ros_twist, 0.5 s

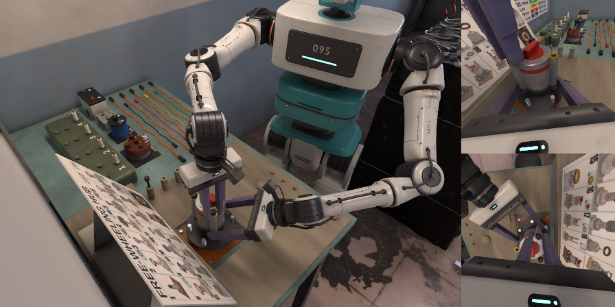R 595 -65 985, 0 0 -100, 88 -47 0, 24. L 559 -74 890, 24 -83 -50, -96 -28 0, 95. Base. Camera 964 210 1602, -62 -38 -68, -53 85 1

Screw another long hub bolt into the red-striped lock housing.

right_twist: {linear: {x: -0.001, y: 0.000, z: 0.028}, angular: {x: 0.00, y: 0.00, z: 0.60}}
right_gripper: {position: 0.022}
left_twist: {linear: {x: 0.000, y: 0.000, z: 0.000}, angular: {x: 0.00, y: 0.00, z: 0.00}}
left_gripper: {position: 0.086}
cmd_vel: {linear: {x: 0.000, y: 0.000}, angular: {z: 0.000}}
